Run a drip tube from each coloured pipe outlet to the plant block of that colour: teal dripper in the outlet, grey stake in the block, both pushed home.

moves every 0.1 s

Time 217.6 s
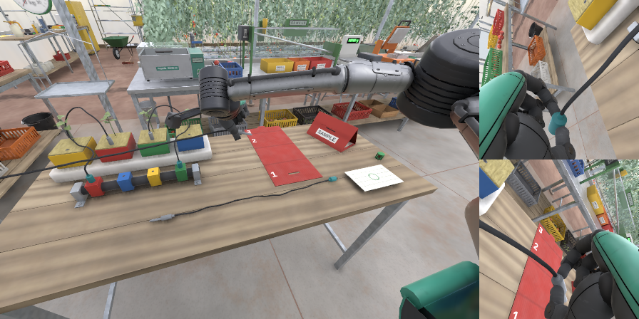C539 R498568358534592522482484597003t518533606i518558608m506545562r490543556l478542551e569518308 L362568293467593486544502410004t519467606i519440607m506455563r490457556l478459551e375537194 E484535

R501447502500508517500t501513493i503487492e513487492 L500447500507499485500t500485491i503516490
R499452505500508517500t501515491i503485490e508490494 L503452503508499484500t500485492
R495463509501509517500t501516490i504484489e504495497 L508462508508499484500
R491475513501509517500e499499500 L513473513508499484500
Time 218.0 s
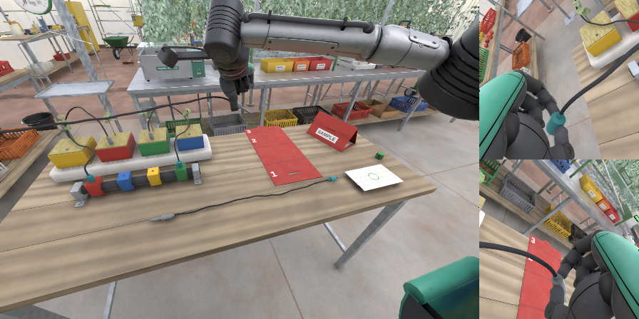C539 R496550360513597519499481598003t518534606i518558608m506545562r490543556l478542551e573514306 L366550295488599497545503411004t518467605i518440607m506455563r490457556l478459551e375534195 E484535

R485489517500508518500t501515491i503485490e494503503 L520485518508499484500t500488494i503515491
R480500520500508518500t500510494i502489493e490506505 L527495522509499483500t500492496i502511494m500499499r500499499l500499499
R476511524501508517500t500506496i502493496m500501499r500501499l500500499e487511507 L533506526509499483500t500496498i501508496
R474520526501508517500t500508495i502491494e483515509 L536515529509499483500t500495498
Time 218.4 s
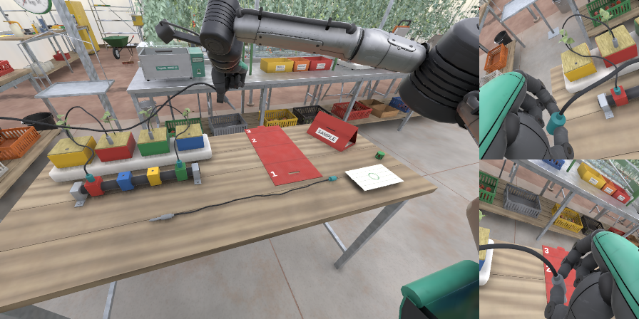C539 R487551369491598519515483597003t518534606i519558608m506545562r490543555l478542550e569516308 L378549305512599509547503412005t518467606i518440608m506454562r490457555l478458550e375532198 E484535

R473525527501507517500t500510494i502489493e482516509 L537520531509499484500t500493496i502511494m500500501l500500501
R472527527501507516500t500512493i502487492m500500501l501500501 L538521531509499484500t501491495i503512493r500500501
R472527527502507516500t501513492i503486491 L539521531509499484500t501489494i503514491
R472528527502508517500t501515491i502484489 L539523530509499483500t501488493i503515490
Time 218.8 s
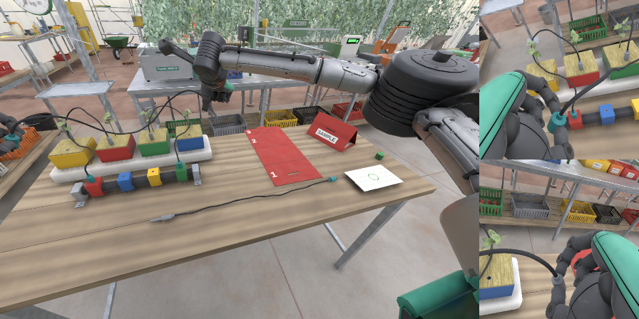C539 R474562380470593521529488595003t517534605i521558608m506546563r490544555l478542551e561524311 L395558319534591522549502413004t518467605i521440607m506455563r490457556l478458551e374532203 E484535

R472527527501508517500i500484489r500499500 L539523531509499483500t501486493i501517490
R472528527501507517500 L538523531509499484500
R473529525502507517500t503515491 L537522529509499485500
R476531522502508516500e477521500 L533519525508499487500
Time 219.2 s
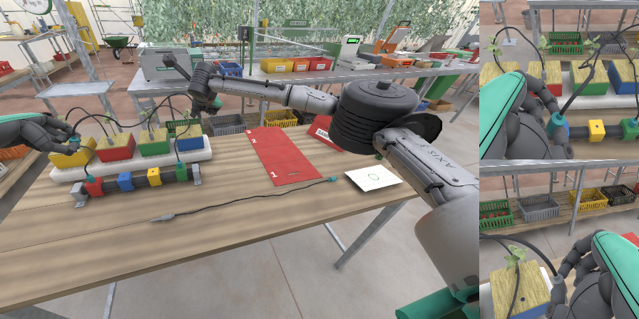C539 R462574391452584526541496591003t518534606i518558608m506546563r490543556l478542551e550534313 L411566332553578533551501414004t518467605i519440608m506455563r490457556l478458551e374533211 E484535

R485531513501507514500 L521512516505500491500
R495528504501505511500 L508505506
R500516500501502507500t501514491i504485490 Lt501488494i502515491
R501505499t500510494i502489493m500500499r499501500l500500499 Lt501493496i501511493m500500499r499500499l500500499
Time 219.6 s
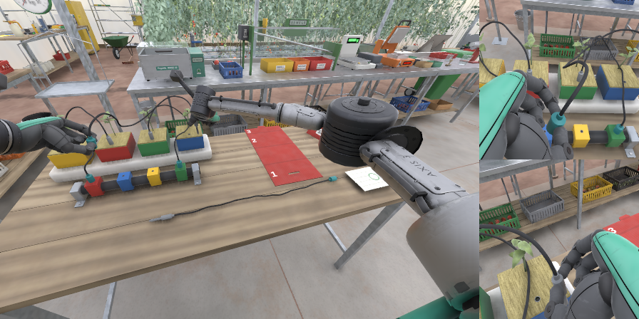C539 R459582394443576530547501588003t518534606i518558608m506546563r490543556l478542551e547540313 L415568335558574535551501414004t517467605i520440608m506455563r490457556l478458551e374534214 E484535

Rt500506496i502492495 Lt501496498i500508495
hold
Lt500496498
Rm500500501l500500501
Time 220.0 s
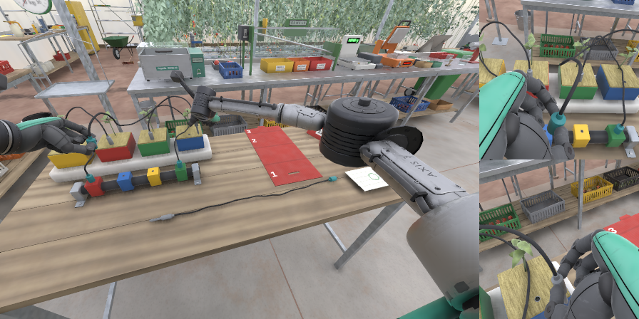C539 R459583393443576530547501588003t518534606i519558608m506546562r489544556l478542550e548541313 L415568334557574535551501414005t518467606i518440608m506455562r489457555l477458550e374534214 E484535

hold
R497500500501500501500
R493500502503500502500
R487501505505500504500
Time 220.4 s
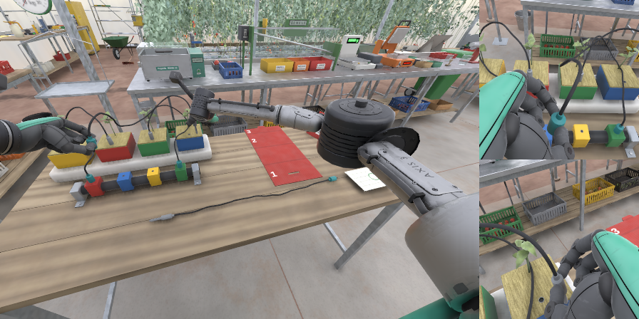C539 R457583394441574532547500588003t518534606i519558608m506546563r489544556l478542551e547541313 L415568334557574535551501414005t518467606i518440608m506455562r489457555l477458550e374534214 E484535

R483502507506500506500
R482502507506500506500
R485502506506501505500
R490501504504501504500
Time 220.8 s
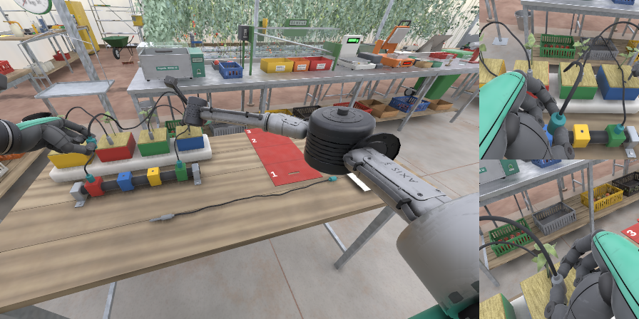C539 R450583397436567538548497588003t518534606i519558608m506546563r489544556l478542551e541544312 L415568334557574535551501414005t518467606i518440608m506455562r489457555l477458550e374534214 E484535

R496502502502500502500
R499503500t499506497
R500504500
R500504499
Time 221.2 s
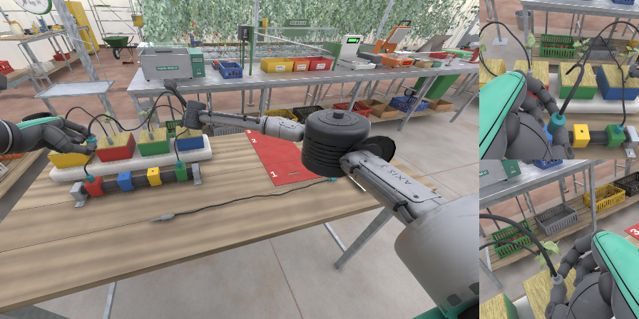C539 R450585398435566538548496588003t518534606i519558608m506546563r489544556l478542551e540546311 L415568334557574535551501414005t518467606i518440608m506455562r489457555l477458550e374534214 E484535

R501504500
R501504500
R500503500
R500502499
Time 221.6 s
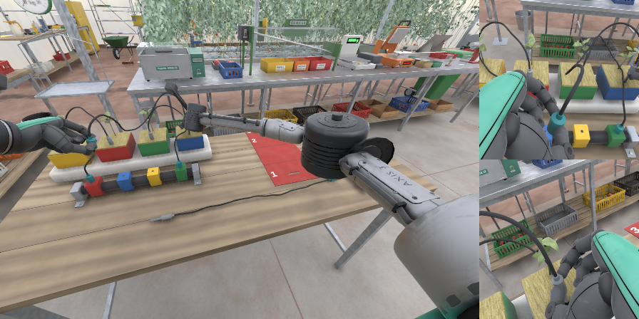C539 R450587398435566538548496588003t517534606i519558608m506546563r489544556l478542551e540547311 L415568334557574535551501414005t518467606i518440608m506455562r489457555l477458550e374534214 E484535

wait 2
R500500500
hold
R500502500t501509495i501490494
R500505500t501510494i502489493e499499500
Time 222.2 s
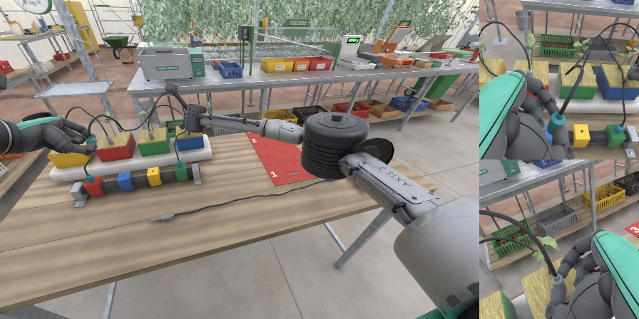C539 R450587398435566538548496588003t518534606i518558608m506546563r489544556l478542551e540547311 L415568334557574535551501414005t518467606i518440608m506455562r489457555l477458550e374534214 E484535

R500507500
R500506500
R500505500
R500505500t501512494i500487492
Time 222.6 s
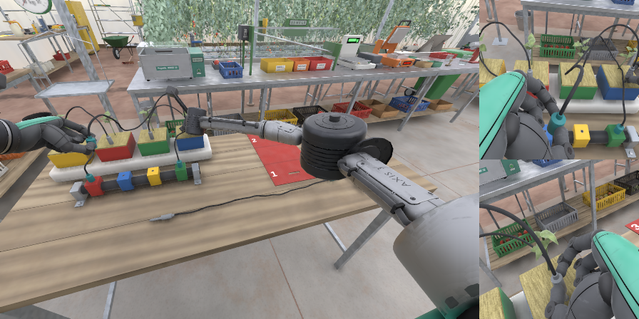C539 R450589397435566538548496588003t518534606i521558608m506546563r489544556l478542551e539547311 L415568334557574535551501414005t518467606i518440608m506455562r489457555l477458550e374534214 E484535

R500507501t501511494i500488493
R500508501t501513492i501485491 L500500501
R499508500t501516490i500484489
R500508501t502519489i498483489
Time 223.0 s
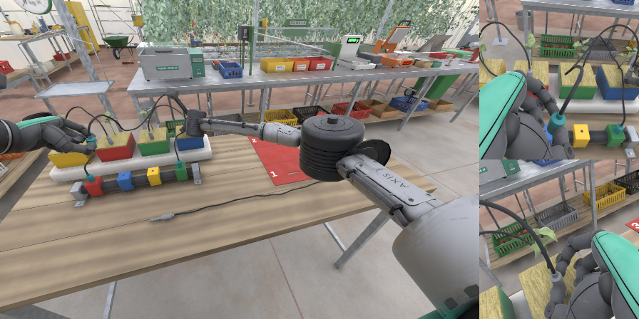C539 R450591398435566538548496588003t518534606i521558607m506546563r489544556l478542551e539548311 L415568335557574535551501414005t518467606i518440608m506455562r489457555l477458550e374534214 E484535

R500509501t502521487i501480486
Rt502523485i503478484
R499505499
R499498499t502525483i505476482
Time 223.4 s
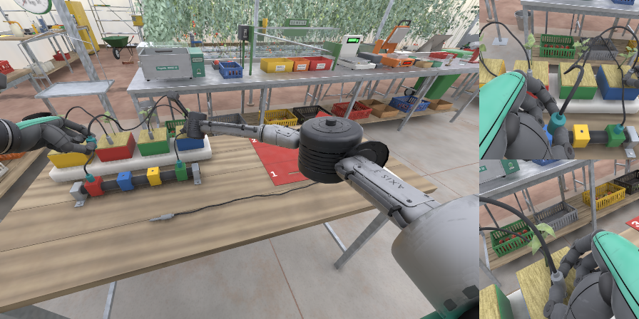C539 R450592398435566538548496588003t520534606i519558608m506546563r489544556l478542551e538549311 L415568335557574535551501414005t518467606i518440608m506455562r489457555l477458550e374534214 E484535

R500496499
Rt502524484i505476483l501500500 Lt499496498m500500501l501501501
Rt502525483
Rt502526482i506475481
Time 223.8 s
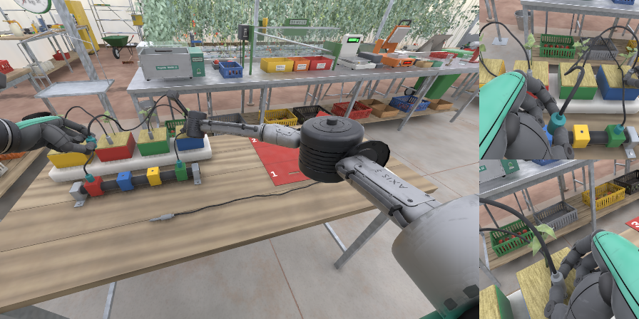C539 R450592398435566538548496588003t519534607i518558609m506546563r489544556l478542551e539548311 L415568334557574535551501414005t518467606i518440608m506455563r489457555l478458551e374534214 E484535

hold
Ri506475480
R500499499t501514492i503486491
R500501499t501500500i500499500
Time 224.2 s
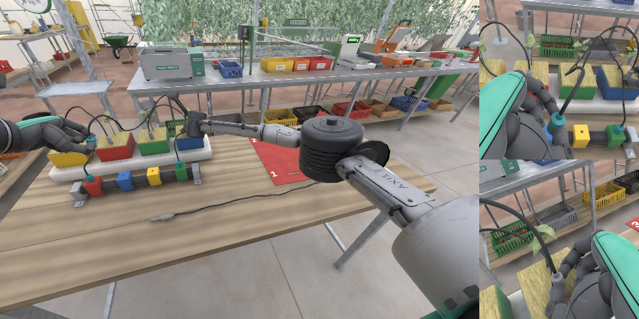C539 R450592398435566538548496588003t518534607i518558609m506546563r489544556l478542551e539548311 L415568334557574535551501414005t518467606i518440608m506455563r489457555l478459551e374534214 E484535

R500501499499500499500t500499500i500501500
R500500499497500497500t500498500i500502500
R500496500496500496500t500498500i500502500
R500491501496500496500t500497500i500502500
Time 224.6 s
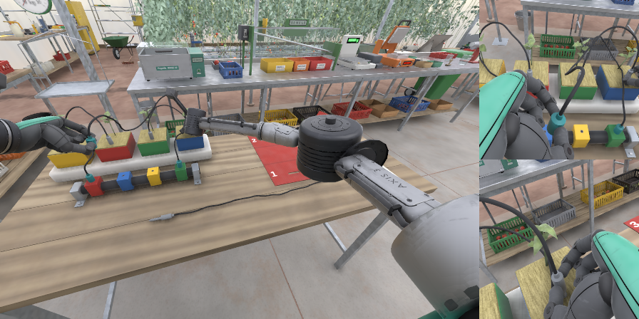C539 R450591398437569536547497588006t518532607i518560609m506546563r489544556l478542551e537548311 L415568335557574535551501414005t518467606i518440608m506455563r489457555l478459551e374534214 E484535

R500487501496501496500t499494501i499507499m500499504r500498503l501498502
R501486500496501496500t499497500i499505499m500499506r500499503l500499502
R501488500497500497500t499499499m500500506r500499505l500499504
Ri500500499m500500506r500499503l500499503
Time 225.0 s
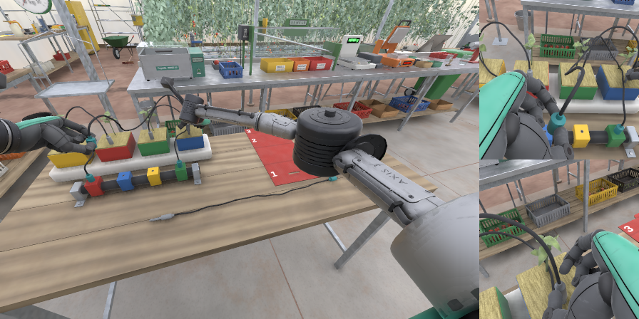C539 R450586398441574532548499588012t517528607i517566608m506545568r490542559l478541553e535544311 L415568335557574535551501414005t518467606i518440608m506455563r489457555l478459551e374534214 E484535

Rm500499505r501497504l501498504
Rm500499504r501498503l501499503
Rr500499503l501500504
Rr500500502l500500502
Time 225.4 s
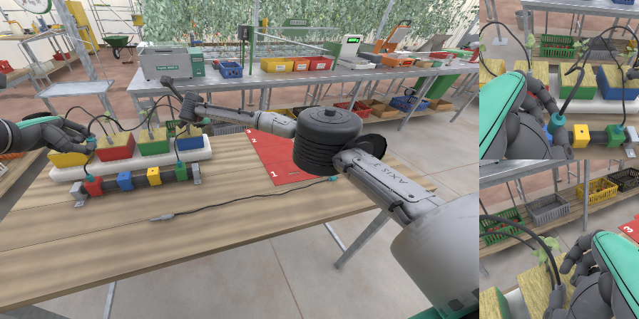C539 R450586398441574532547500588011t517528606i517566608m506544574r490540564l479539559e535544310 L415568335557574535551501414005t518467606i518440608m506455563r489457555l478459551e374534214 E484535

Rt500505500i500495500r500500502
hold
R500499500i500495500
Ri500495500
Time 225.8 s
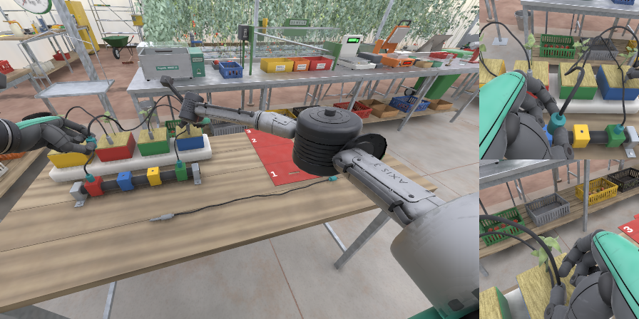C539 R450586398441574532548500588004t517533606i518561608m506544574r490540566l478539559e535544310 L415568335557574535551501414005t518467606i518440608m506455563r489457555l478459551e374534214 E484535

Rt500501500
Rt500502500i500497500
Rt500503500
Rt500499500
Rt501504497i501494497m500500499r500501499l501500499
Rt500501500i500499500m500500501r500501500l501500501
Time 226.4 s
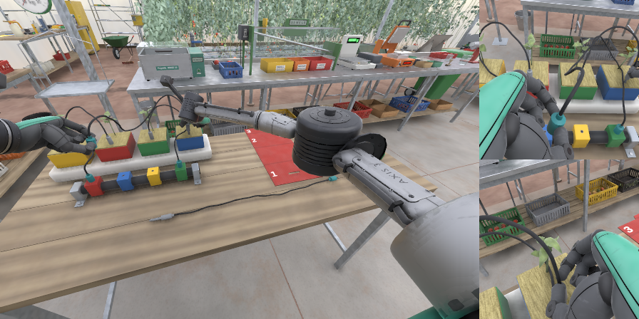C539 R450586398441574532548500588000t518536605i519555607m506544573r490540565l479539559e535544310 L415568335557574535551501414005t518467606i518440608m506455563r489457555l478459551e374534214 E484535

Rt501504498i501497498m499500500l501500500
Rt501508496i502492496m500500497r500500497l500500498
Rt501510495i502490494
Rt501508496i501491495m500500497l501500497
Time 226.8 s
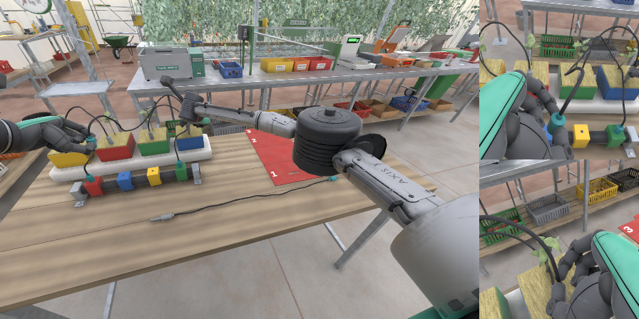C539 R450586398441574532548500588000t518537606i520555608m506544571r490540563l479539557e535544310 L415568335557574535551501414005t518467606i518440608m506455563r489457555l478459551e374534214 E484535

R500500500t500507497i500493496m500500497r500500497
R500502500t500505498i500494497m500500497l501501498
R500505500t500504498i500496498m500500497r500500497l500500498
R500507500t500503499m500500497r499500497l500500498e497499500
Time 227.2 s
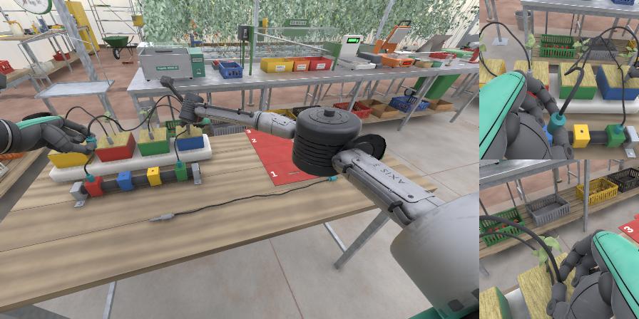C539 R450586398441574532547499588000t518537606i519555608m506544567r491540560l479540554e535544311 L415568335557574535551501414005t518467606i518440608m506455563r489457555l478459551e374534214 E484535

R500510500t500502499i500498499m500501498r499501498l500501499
R500512500t500501500m500501500r499502500l500501500
R500514500m500500502r500501502l500500501
R500515500m500499503l500500502
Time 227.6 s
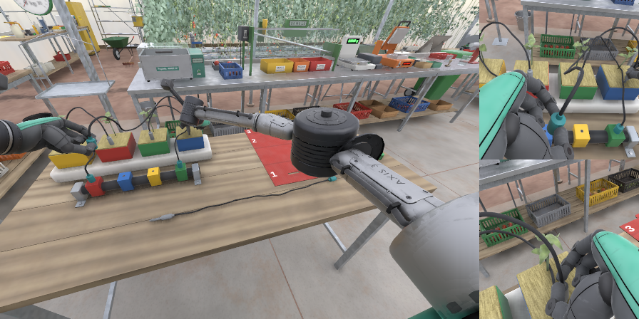C539 R449588399441574533547499588000t519537605i519554606m506544567r490541560l479540554e534545311 L415568335557574535551501414005t518467606i518440608m506455563r489457555l478459551e374534215 E484535

R500518500t499504499i500496499m500500501l500500501
R500520500t499507498i501494499m500500498r500501498l500501499
R500521499t500508496i501494499m500500497l500501498
R502523499t500506498i501496501m500500497r500501497
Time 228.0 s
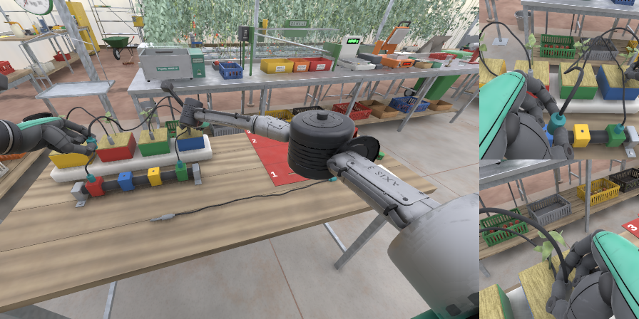C539 R449589399441573533547499588000t520540604i520551603m506544565r490542559l478541553e533546311 L415568335557574535551501414005t518467606i518440608m506455563r489457555l478459551e375534215 E484535

R502523499t499504499i500497502m500501498l500501498
Rt498502500i499498502m500501498r500501498
R503520500498501499500l500500498
R504517499t498501501i499499503
